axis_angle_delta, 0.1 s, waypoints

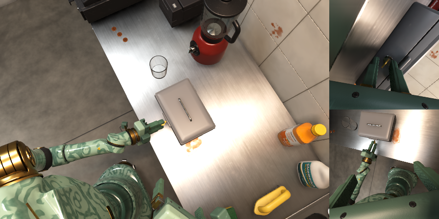R 385 -27 448, 21 38 -90, 43 -86 -26, 110. L 454 222 35, 93 -1 -36, 34 38 86, 21. Camera 388 53 1042, 11 21 -97, 89 -46 0

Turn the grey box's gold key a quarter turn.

right position: 0.0 0.1 0.0; rotation: -0.53 -0.84 0.15 0.1
left position: 0.1 -0.6 0.1; rotation: 0.93 0.06 -0.36 12.5; gripper: 1.6
